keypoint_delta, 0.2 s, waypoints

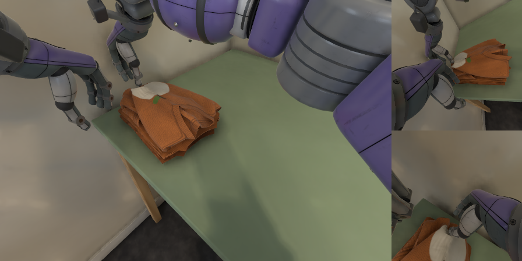R -160 225 402, 6 100 -5, -74 7 67, 33, tips 15 23 124, 21 71 126, 4 71 125, -12 72 122. L -183 205 246, -1 100 0, -24 -1 -97, 43, tips 15 -18 125, 21 -76 126, 4 -76 125, -12 -76 121. Base. Head 6 46. Camera 1123, 0 72 70, 100 0 0

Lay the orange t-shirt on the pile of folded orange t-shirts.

R503481498503500497497500503t500499500i500501500m500500500r500501500 L500500500501500504499500496t500500500i500501500m499500500r500500500 B500500500 E499500
